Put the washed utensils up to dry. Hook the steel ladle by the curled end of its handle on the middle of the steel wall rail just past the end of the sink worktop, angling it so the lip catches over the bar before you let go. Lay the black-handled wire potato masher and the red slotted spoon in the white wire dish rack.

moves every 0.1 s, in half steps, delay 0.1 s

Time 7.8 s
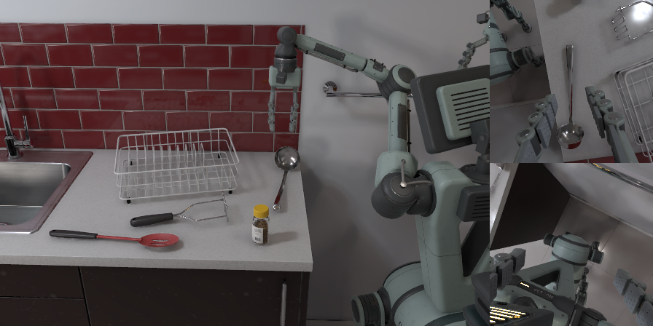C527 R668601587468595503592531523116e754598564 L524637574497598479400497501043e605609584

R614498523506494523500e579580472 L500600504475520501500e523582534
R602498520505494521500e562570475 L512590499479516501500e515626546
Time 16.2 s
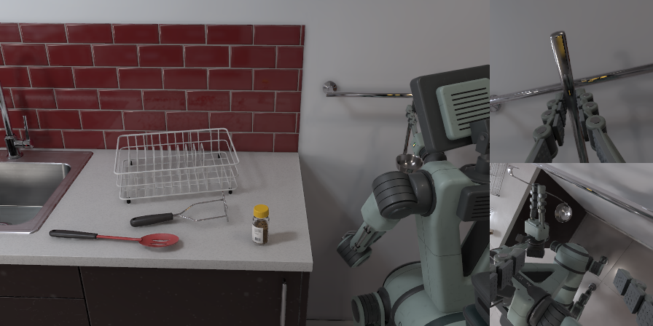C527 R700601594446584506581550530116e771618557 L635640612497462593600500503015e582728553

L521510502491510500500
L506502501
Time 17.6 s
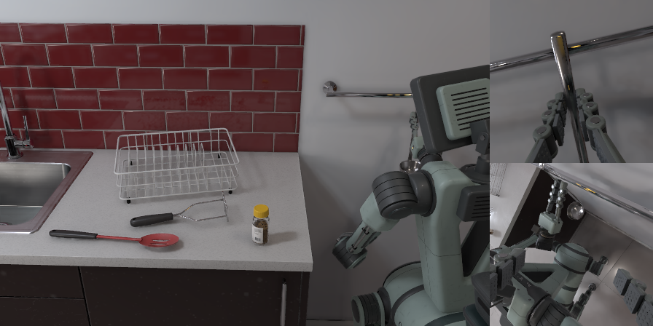C527 R700601594446584506581550530116e771618557 L639648625502463593600499497015e576728550

L499514511511500501500
L500512509509500500500
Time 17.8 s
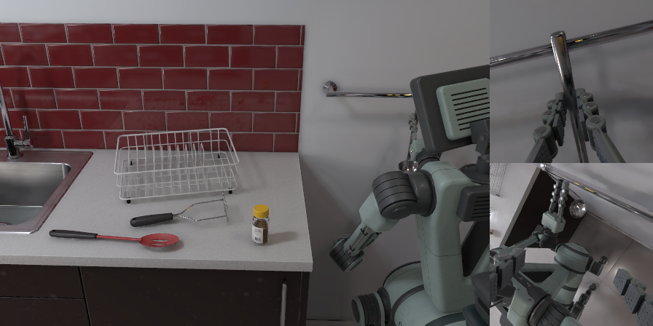C527 R700601594446584506581550530116e771618557 L639650626502459591600500497015e574729549

L501510507507502499500
L502510505504502500500e485496499
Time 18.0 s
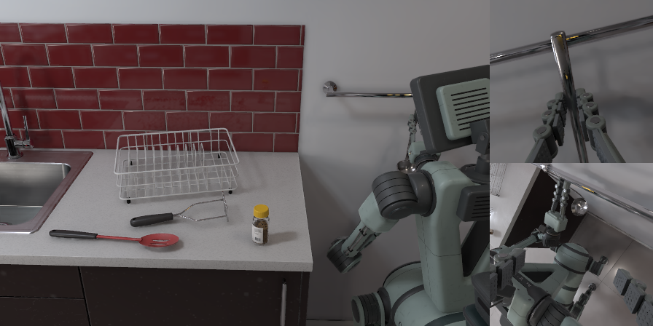C527 R700601594446584506581550530116e771618557 L639651627502455589600500498015e573729548

L503510504502502501500
hold
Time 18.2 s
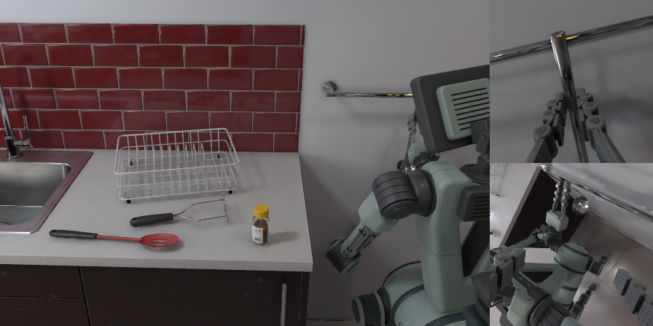C527 R700601594446584506581550530116e771618557 L639651627502453588600500497015e572728548

hold
L500500500500500500500
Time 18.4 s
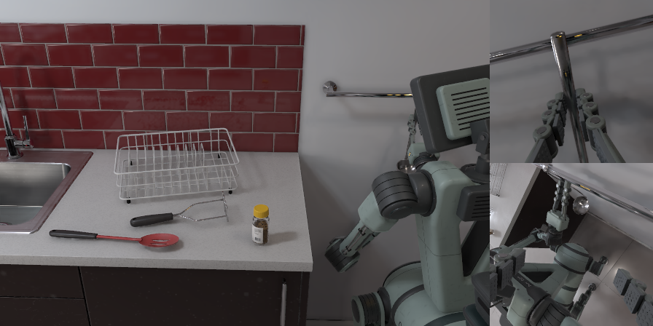C527 R699601594446584506581550530116e771618557 L639651627502453588600500497015e572728549

hold
R500498500
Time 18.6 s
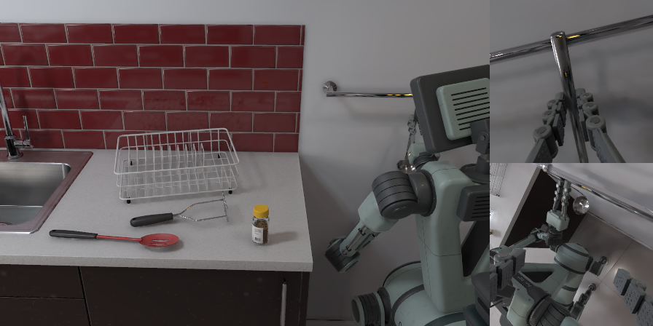C527 R700601594446584506581550530116e771618557 L639651627502453588600500497015e572728549

L500500500
hold
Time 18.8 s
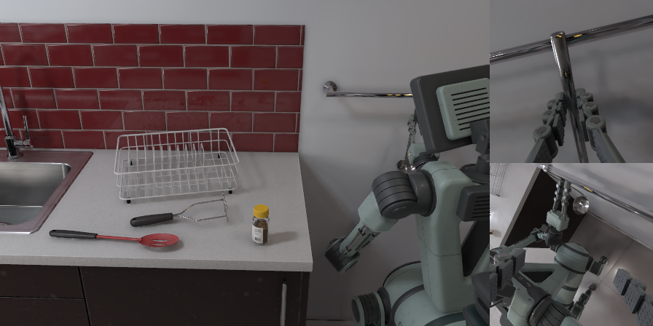C527 R699601594446584506581550530116e771618557 L639651627502453588600500497015e572728549

hold
hold
hold
L500500500500500500527
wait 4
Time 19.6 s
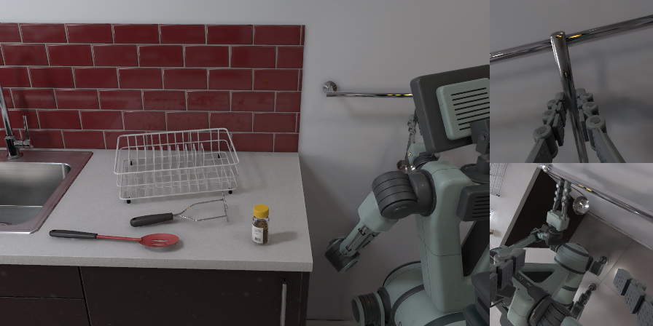C527 R699601594446584506581550530116e771618557 L639651627502453588600500497016e572728549

hold
hold
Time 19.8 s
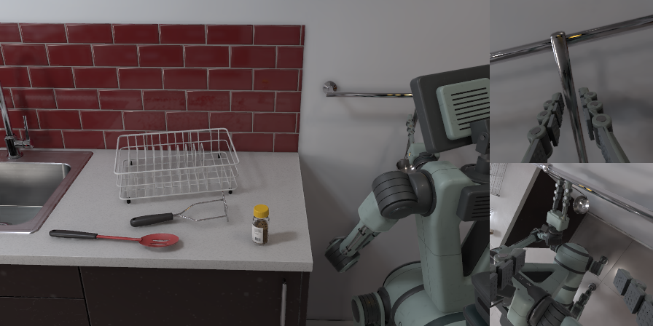C527 R699601594446584506581550530116e771618557 L639651627502453588600500497037e572728548

hold
hold
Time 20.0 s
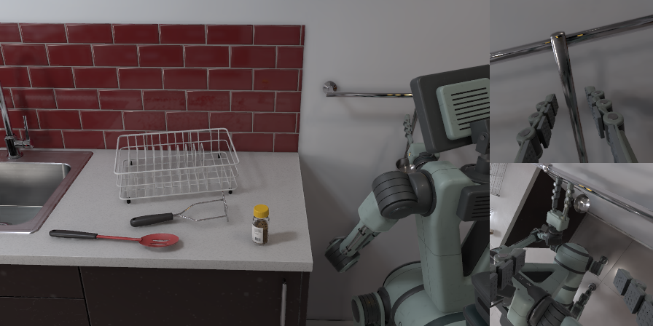C527 R699601594446584506581550530116e771618557 L639651627502453588600500497042e572728549

hold
L500504491
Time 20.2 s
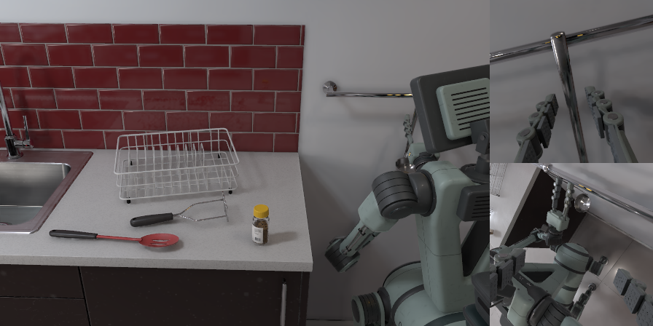C527 R700601594446584506581550530116e771618557 L639651627502453588600500497042e572728549

L500506482
L498500468
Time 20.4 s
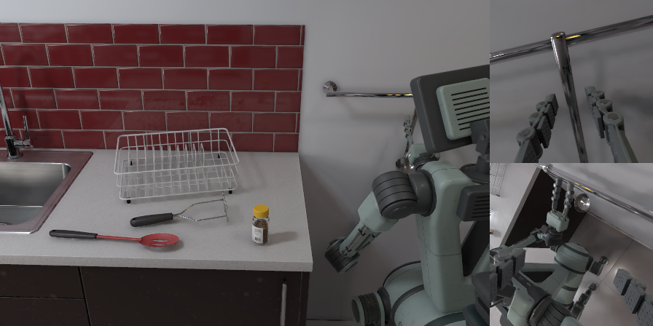C527 R700601594446584506581550530116e771618557 L639652625502453588600500497042e572729547

L496488455500500496500
L490470448504498484500
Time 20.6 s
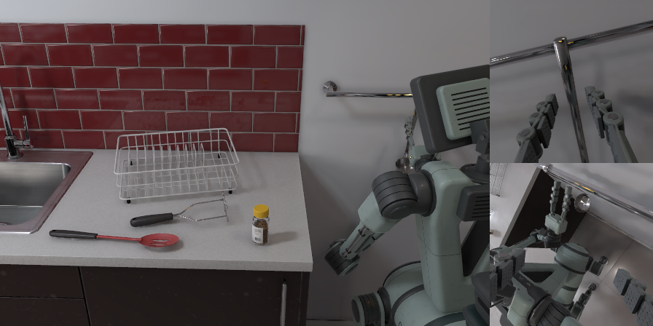C527 R699601594446584506581550530116e771618557 L639651620502453588600498497042e573730545

L483446449512496472511
L471422456517494462500e564502514
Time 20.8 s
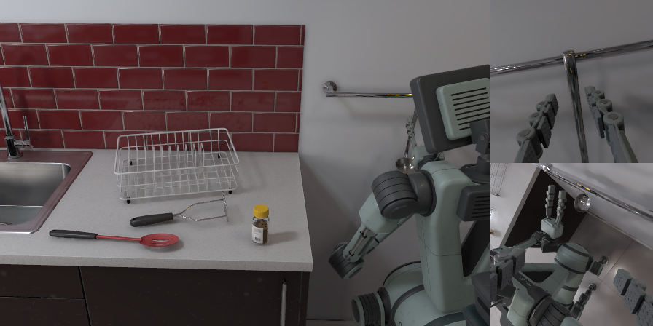C527 R700601594446584506581550530116e771618557 L637645615496450586599488498042e578731544

L458404463521490454500e580492533
L443400471523482454500e578478550
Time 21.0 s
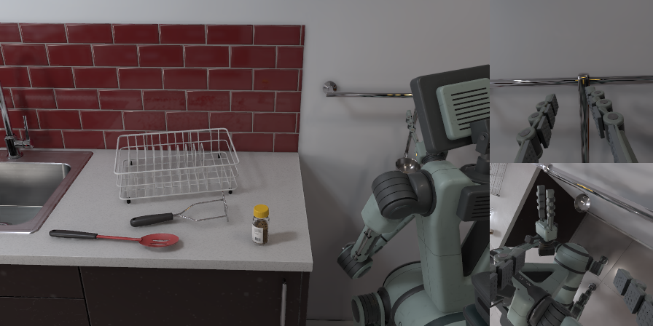C527 R699601594446584506581550530116e771618557 L633635611484445582596472500042e586731547

L428406478525474459500e566466560
L415416482522468464500e545456570
